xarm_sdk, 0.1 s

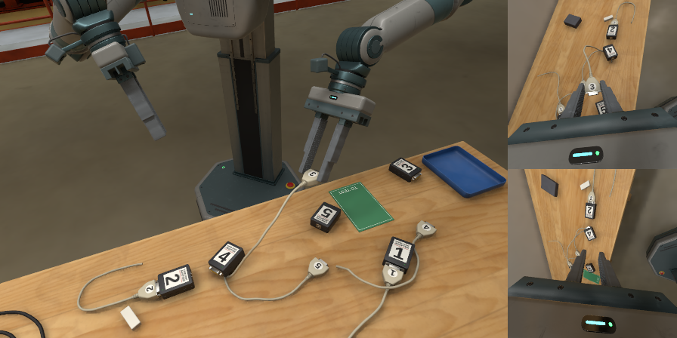R 673 212 296, 11 45 -89, -68 -62 -40, 30. L 569 501 194, 60 -12 -79, -40 -90 -16, 38. Camera 1059 636 645, -66 -37 -65, -43 90 -7
right.set_servo_cartesian([673.4, 212.2, 296.2, -155.6, 13.5, -41.6])
right.set_gripper_position(199)
left.set_servo_cartesian([568.9, 501.2, 194.0, -168.5, -35.9, -30.7])
left.set_gripper_position(254)

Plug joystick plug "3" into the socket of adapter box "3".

right.set_servo_cartesian([673.7, 224.3, 293.7, -155.0, 16.0, -40.5])
left.set_servo_cartesian([588.2, 443.2, 221.4, -164.1, -35.8, -39.8])
left.set_gripper_position(189)
